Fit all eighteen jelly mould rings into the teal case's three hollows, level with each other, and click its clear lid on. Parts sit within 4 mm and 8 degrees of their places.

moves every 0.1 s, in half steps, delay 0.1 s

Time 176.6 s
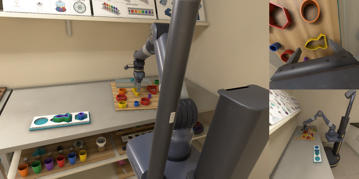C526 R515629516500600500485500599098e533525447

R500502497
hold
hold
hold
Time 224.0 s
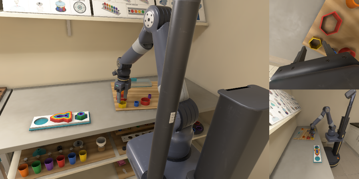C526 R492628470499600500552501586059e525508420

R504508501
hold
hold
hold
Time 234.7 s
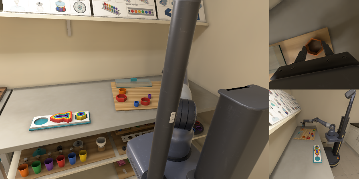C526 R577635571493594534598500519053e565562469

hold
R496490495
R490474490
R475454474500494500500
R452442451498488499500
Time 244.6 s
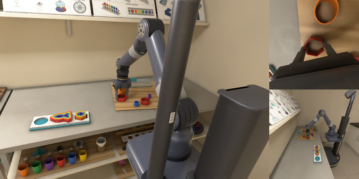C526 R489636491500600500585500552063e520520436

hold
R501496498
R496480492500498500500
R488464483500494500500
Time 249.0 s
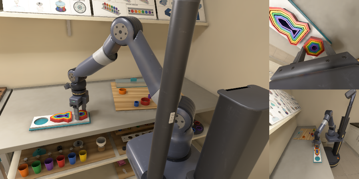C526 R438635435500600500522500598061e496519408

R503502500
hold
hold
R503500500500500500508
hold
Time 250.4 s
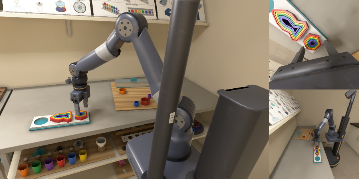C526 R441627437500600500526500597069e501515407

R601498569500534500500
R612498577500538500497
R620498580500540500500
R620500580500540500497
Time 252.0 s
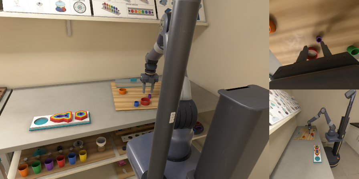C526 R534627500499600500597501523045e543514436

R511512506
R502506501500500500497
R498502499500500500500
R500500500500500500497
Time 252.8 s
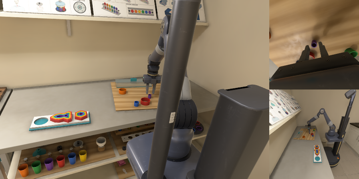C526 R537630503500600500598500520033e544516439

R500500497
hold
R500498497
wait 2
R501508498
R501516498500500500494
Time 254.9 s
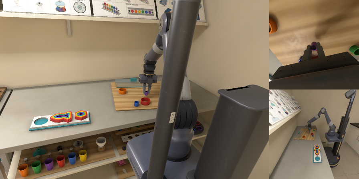C526 R528627497500600501597500526021e540512433

R380496430500474500500
R380498430499474502500
R376498429499474502500
R376500429499474502500
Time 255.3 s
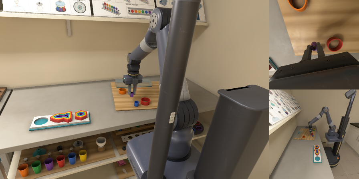C526 R502625483501600501590499543021e529509425

R376500429499474502500
R377500430499476502500
R380500430499476502500
R376500429500474503500
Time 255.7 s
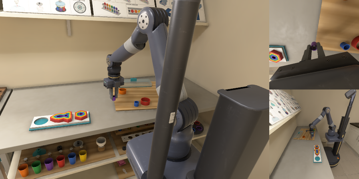C526 R475625467501600500580499560021e518510419

R377498430500474503500
R377498430499474502500
R377498430499474502500
R377500430499474502500
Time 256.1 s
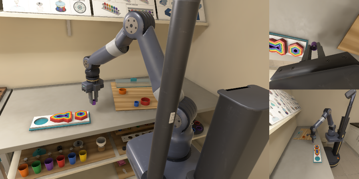C526 R448625452500600501567499574021e505515413

R377498430500474500500
R377498430500474500500
R379498431500476503500
R381500432500476503500
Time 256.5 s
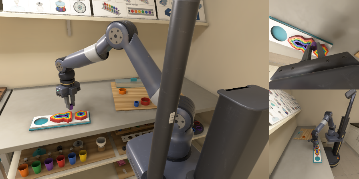C526 R421625437501600501551499586021e489524408

R391504438499476502500
R410510447499480502500
R438520463499486502500
R464528478
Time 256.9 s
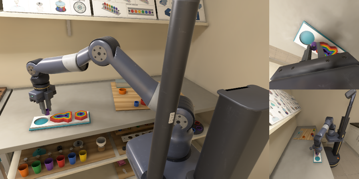C526 R398626423500600501536499593021e475539402

R486528492
R497522498502498501500
R502510501
hold
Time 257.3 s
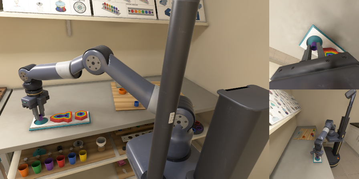C526 R392632421500600501533499594021e471546401

hold
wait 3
R503498502
hold
hold
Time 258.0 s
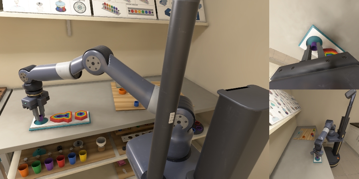C526 R393632421500600501532499595021e471546401

hold
R504500498
R502502497
R502504497
R503506500
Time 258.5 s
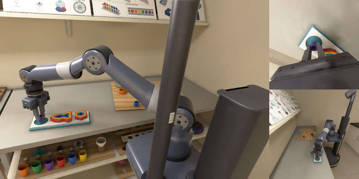C526 R393633421500600501532499595021e471546401

R503508500
R503508500
R503508500
R503508500
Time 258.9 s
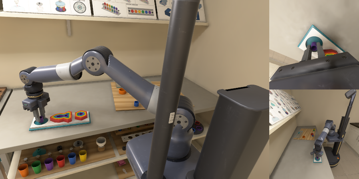C526 R393635421500600501532499595021e471546401

R503506500
hold
hold
R503498500
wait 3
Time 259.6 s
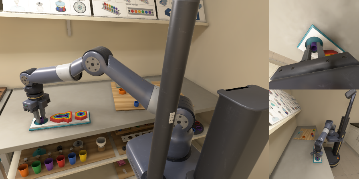C526 R393636421500600501532499595021e471547401

hold
hold
R500498500500500500510
R500498500500500500509
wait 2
R503488500
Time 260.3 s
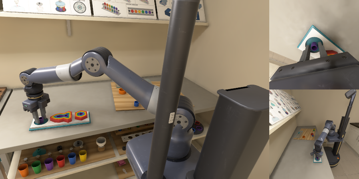C526 R393636421500600501532499595030e470547401

R506472499
R516456505500504500500
R533448513500508500500
R556454525500514500513
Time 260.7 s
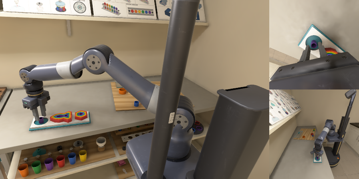C526 R394631421500600501534499594030e472544401

R585474537500520500500
R607490548500526500500
R617496551500528500500
R620498553498530499500
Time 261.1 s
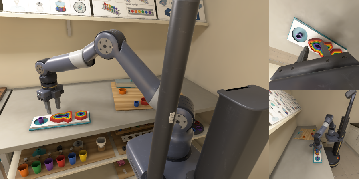C526 R411625429500600501547499588043e484529404

R619498552498530499500
R620498553500530500500
R623498553500530500500
R620500553500530500500
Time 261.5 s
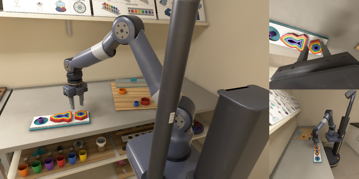C526 R437624441500600500566500576043e499517409

R622500554501530498500
R622500554501530498500
R620498553500530500500
R620498553500528500500
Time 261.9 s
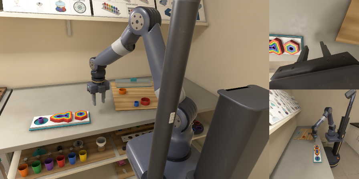C526 R463625452499600500581500559043e513510412

R622500554500528497500
R623500556500530497500
R622498554501530498500
R616500552501528498500
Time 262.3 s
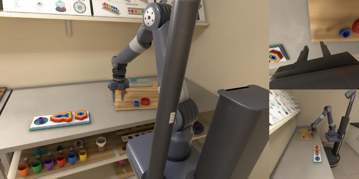C526 R489625464500600500592501539043e525506415

R602504547501526498500
R578512536500520500500
R550520523500512500500
R526522512
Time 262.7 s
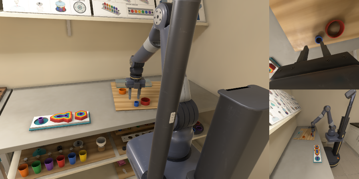C526 R511626473499600500598501521043e534506419

R509518504501502498500
R503512502
hold
hold
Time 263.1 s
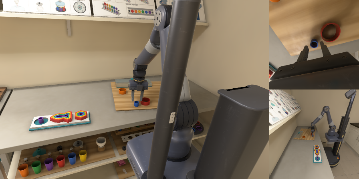C526 R514630475500600500598500518043e534507423

hold
hold
hold
R498500499
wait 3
R501506498
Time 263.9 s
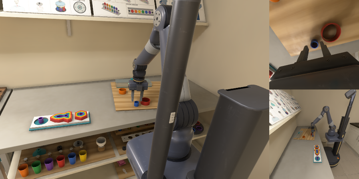C526 R514630475500600500598500518043e534507423

R504516498500500500493
R504522498
R501524498
R500518500
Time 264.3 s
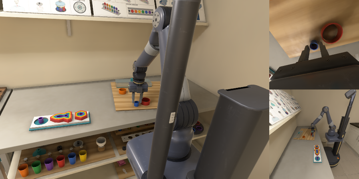C526 R514634475500600500598500519036e533508425

R500510500500500500485
hold
hold
hold
R501496498
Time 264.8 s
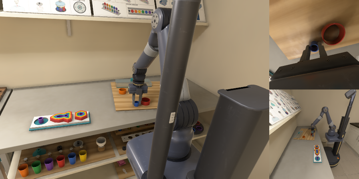C526 R514636475500600500598500519028e533510427

R494482495500498500490
R483466490500494500500
R456454479500488500500
R428448466500482500500
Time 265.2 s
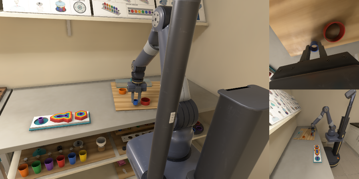C526 R511631474500600500598500522028e533508424

R399464454500476500500
R383484446500472500500
R377496444499468502500
R375498443499468502500
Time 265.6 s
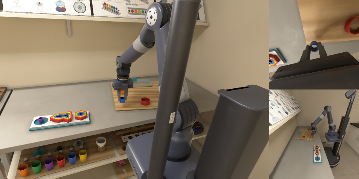C526 R488625464501600501592499539028e526506416

R373500442499468502500
R372500441499468502500
R373500442499468502500
R373500442499468502500
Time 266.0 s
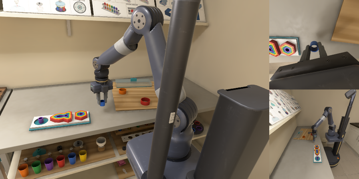C526 R461625451501600500580499560028e513509412

R373500442499468502500
R375500443499470502500
R375500443499468502500
R372500444500468503500
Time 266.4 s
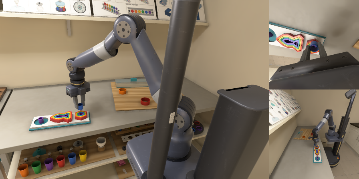C526 R433625439501600500564499577028e498517409

R375498443500468503500
R377498444499470502500
R387502450499472502500
R407506457502476501500
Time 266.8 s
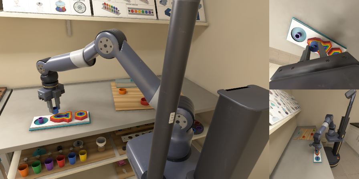C526 R405625427501600500544500590028e482530404

R436508469502484501500
R462512481499490502500
R485512494
R498508499
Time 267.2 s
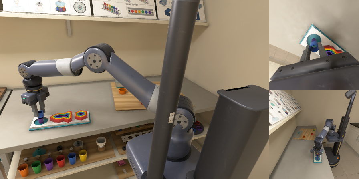C526 R393627421500600500534500594028e472543401

R502504501
hold
hold
hold
hold
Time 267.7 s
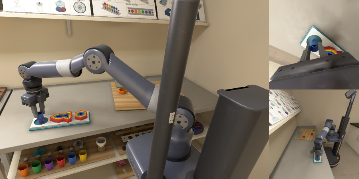C526 R392628421500600500534500594028e472545401

hold
R504498498
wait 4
R503500500
R503504500
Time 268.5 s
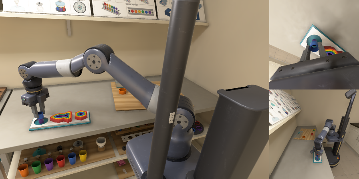C526 R393628421500600500534500594028e472544401

R503506500
R503508500
R502508501
R502508501
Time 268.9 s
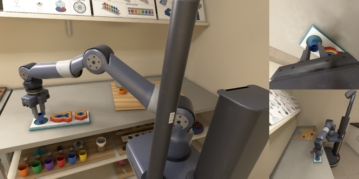C526 R393630421500600500534500594028e472545401

R501508498
R502508497
R503508500
R503508500
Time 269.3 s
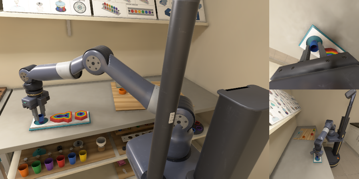C526 R393632421500600500534500594028e471546402

R503508500
R503508500
R503508500
R503508500
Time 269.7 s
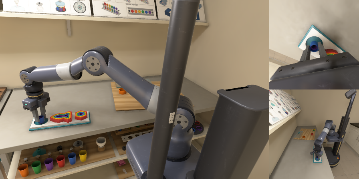C526 R393635421500600500534500594028e471546402

R503508500
R503506500
hold
hold
R501500498500500500510
